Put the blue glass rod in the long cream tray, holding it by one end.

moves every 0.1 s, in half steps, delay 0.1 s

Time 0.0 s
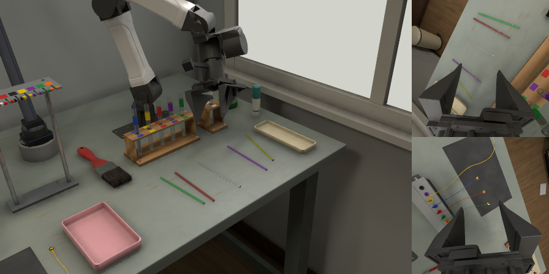C530 R373618366546588484534466412075 L496618474512584447417538542075

hold
L500496500501504498500
L498492499504512495500
L497480501508526488500
L497466501511538480500
L489452501512550470500
L478444503512562464500
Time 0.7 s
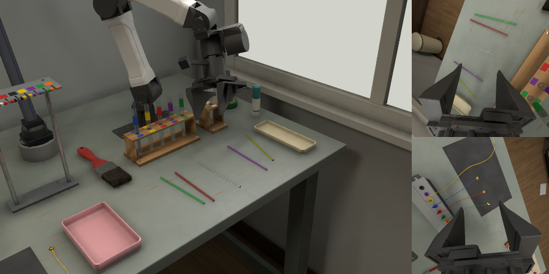C530 R373618366546588484534466412075 L495616474510585448425541552075

L467444506511570459500
L457446509512572457493
L448450511510574455500
L444456510508574454492
L443462509508576454500
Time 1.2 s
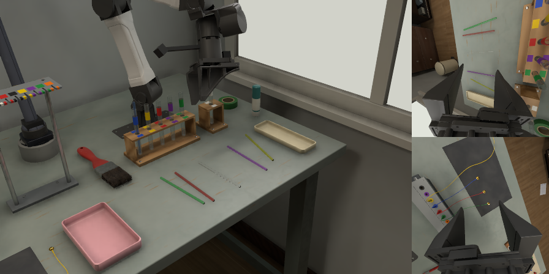C530 R373618366546588484534466412075 L488606475509586450471550582068

L441466508508574456491
L439470508506576456500
L438474510504574455492
L436480511504576455500
L436486511502574454493
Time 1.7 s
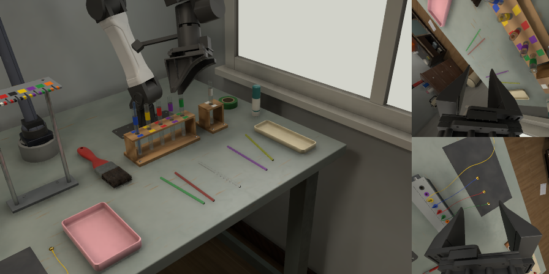C530 R373618366546588484534466412075 L475600476508586449533546583043

L434492508502574454500
L433494506500574454500
L433498506498572453500
L434500504496572455500
L437504505495566456500
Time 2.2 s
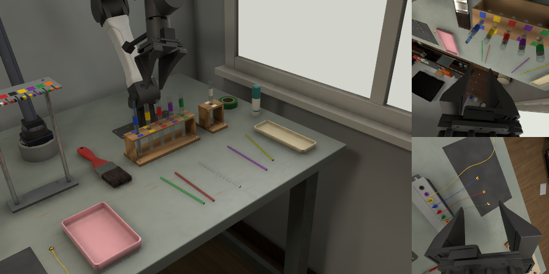C530 R373618366546588484534466412075 L461597477508583445583526550036

L444506503496560461497
L458508501495548469500
L471510499495536477500
L484510499497524484500
L492506499
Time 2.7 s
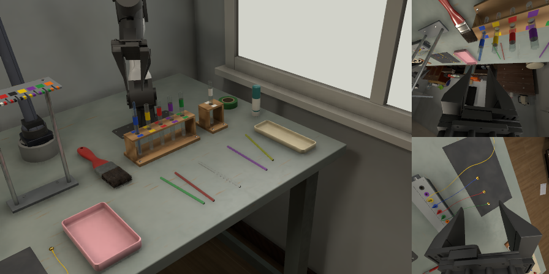C530 R373618366546588484534466412075 L450598477505579439599503512033

L496504499
hold
L500502500499502497500
hold
L501502498499500497497
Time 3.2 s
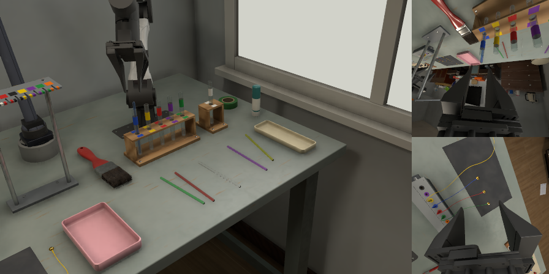C530 R373618366546588484534466412075 L449599478504579439600500506033

L502510494498500499496
L504518489498500499497
L505528483
L504532480497498501497
L504530482
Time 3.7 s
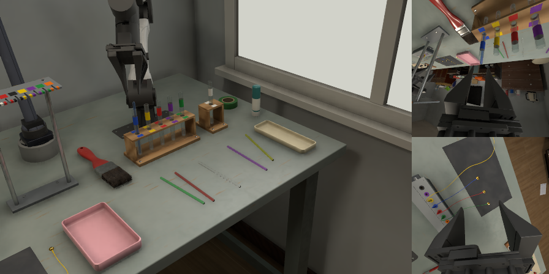C530 R373618366546588484534466412075 L449601476504579438600499506027

L500530485497500501497
L499522489
L501520490498500499497
hold
L499508496
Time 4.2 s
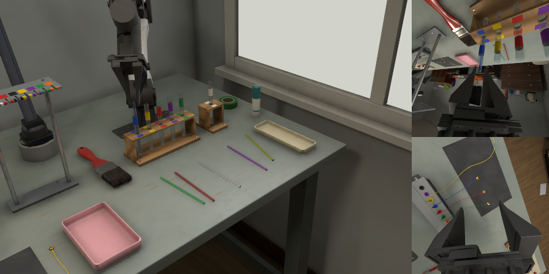C530 R373618366546588484534466412075 L450606473505578437600500507018

hold
L501504498500498500497
L501504498500498500496
L501504498500500500497
hold
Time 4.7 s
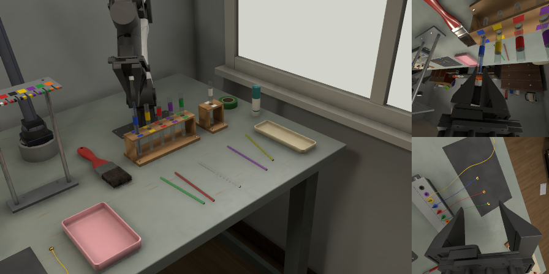C530 R373618366546588484534466412075 L450606473505578437600500507014

L501504498500500500497
hold
L501504498500500500497
hold
hold
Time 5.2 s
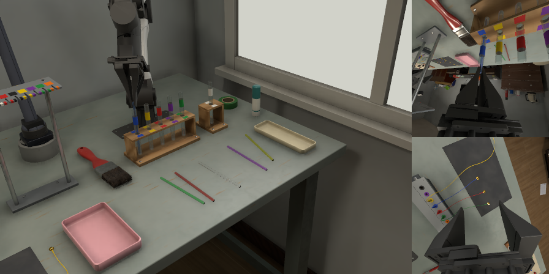C530 R373618366546588484534466412075 L450606473504578437600500507005

hold
L502486501
L502466501500500500508
L503434499
L503408499
L503394499
L502392501
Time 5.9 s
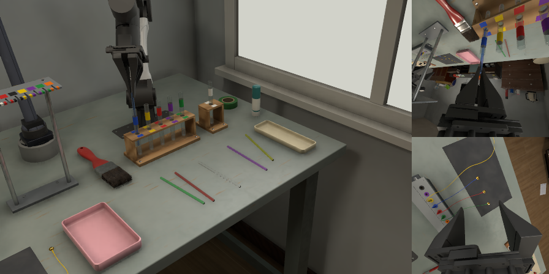C530 R373618366546588484534466412075 L450596473504578437600501507005

L501392503
L501392503
L504400501
L506416502
L514436502
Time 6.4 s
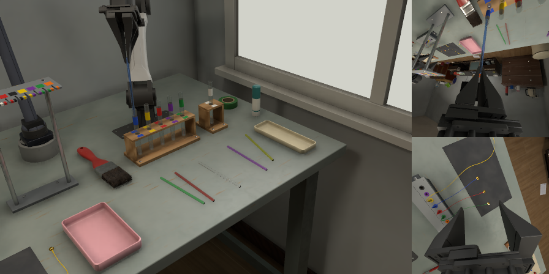C530 R373618366546588484534466412075 L450574473504577437600500507005

L525454502500498500500
L545466498494494498500
L565474494490490497500
L589488499489486496500
L609500501489482496500
